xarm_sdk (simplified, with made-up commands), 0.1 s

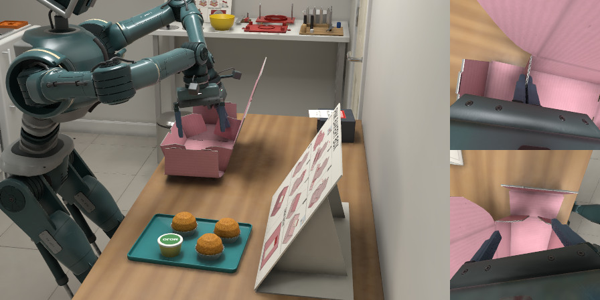R 459 -130 130, 10 -6 -99, -94 -33 -8, 105. L 490 119 62, 36 0 -93, 1 -100 0, 2. Base. Camera 762 -1705 723, -14 92 -38, 99 15 0
right.set_servo_cartesian([458.6, -129.8, 129.9, -175.5, -5.3, -70.9])
right.set_gripper_position(810)
left.set_servo_cartesian([490.0, 118.9, 62.4, -180.0, -21.2, 0.7])
left.set_gripper_position(16)
base.move(0.0, 0.0, 0.0)

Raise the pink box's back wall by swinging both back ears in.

right.set_servo_cartesian([453.5, -130.0, 129.9, -177.5, -2.4, -79.2])
left.set_servo_cartesian([490.1, 119.3, 61.6, -179.8, -21.3, 0.6])
left.set_gripper_position(0)
base.move(0.2, -0.1, 0.0)
